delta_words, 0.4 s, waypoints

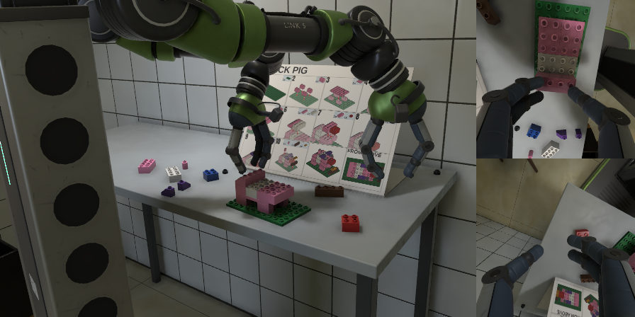R 254 265 710, 1 100 0, -99 1 15, 33, tips 0 -26 146, 12 24 147, -12 24 147. L 9 303 893, 1 100 1, -70 1 -72, 32, tips 0 26 146, 12 -24 147, -12 -24 147. Base. Camera 1138, -2 31 95, 100 6 0

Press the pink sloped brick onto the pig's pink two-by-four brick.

R left 1 tipaway 0 open 1t500500500i500500500m500500500 L left 1 down 23 tipaway 0 open 1t500500500i500500500m500500500 B500500500
